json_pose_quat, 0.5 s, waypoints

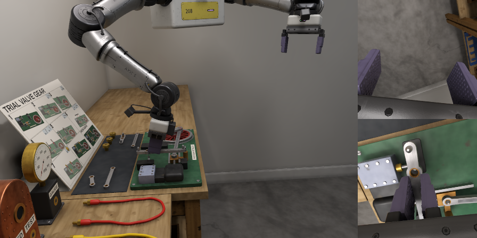R 386 -461 82, -16 -21 -96, -79 62 -1, 13. L 573 6 344, 2 -15 -99, -94 -35 3, 94. Base. Camera 1132 -890 450, -78 55 -31, 59 80 -6
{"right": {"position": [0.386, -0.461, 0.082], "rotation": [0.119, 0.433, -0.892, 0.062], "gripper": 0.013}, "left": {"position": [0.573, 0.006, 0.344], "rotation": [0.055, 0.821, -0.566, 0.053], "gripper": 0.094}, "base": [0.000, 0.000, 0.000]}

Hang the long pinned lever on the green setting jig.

{"right": {"position": [0.388, -0.460, 0.077], "rotation": [0.117, 0.430, -0.893, 0.062], "gripper": 0.000}, "left": {"position": [0.573, 0.005, 0.345], "rotation": [0.055, 0.820, -0.567, 0.053]}}
